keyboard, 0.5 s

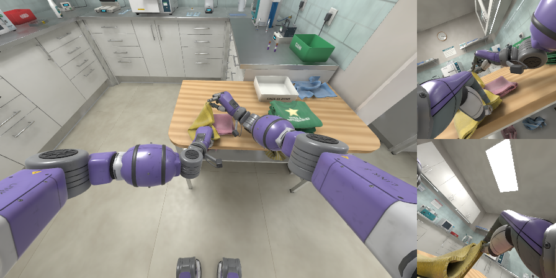R 9 403 540, -70 41 59, -32 -91 25, 0, tips 15 38 125, 16 53 126, 6 45 63, -10 43 56. L 16 482 381, 27 84 47, -3 49 -87, 0, tips 15 -38 123, 16 -57 124, 6 -44 68, -10 -41 62. Base. Head 0 52. Camera 1310, 0 78 62, 100 0 0

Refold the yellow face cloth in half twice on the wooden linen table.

L> a3 r15 s13 z14 thumb 0 4 1 index 0 -4 0 middle 0 1 2 ring 0 0 1
